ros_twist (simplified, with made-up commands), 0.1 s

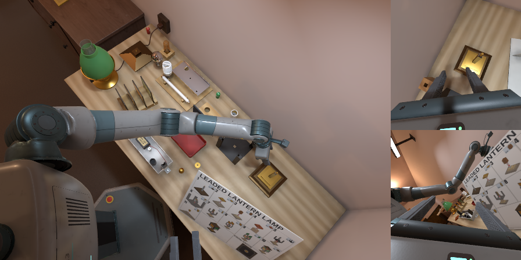R 366 -84 1033, 13 99 4, 51 -3 -86, 128. L 789 155 881, 36 -19 -91, -47 -88 0, 62. Base. Camera 382 -32 1927, 10 33 -94, 98 -22 3

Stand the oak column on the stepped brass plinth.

right_twist: {linear: {x: 0.000, y: 0.000, z: 0.000}, angular: {x: 0.00, y: 0.00, z: 0.00}}
right_gripper: {position: 0.128}
left_twist: {linear: {x: 0.028, y: 0.077, z: 0.022}, angular: {x: 0.02, y: 0.06, z: 0.68}}
left_gripper: {position: 0.062}
cmd_vel: {linear: {x: 0.000, y: 0.000}, angular: {z: 0.00}}
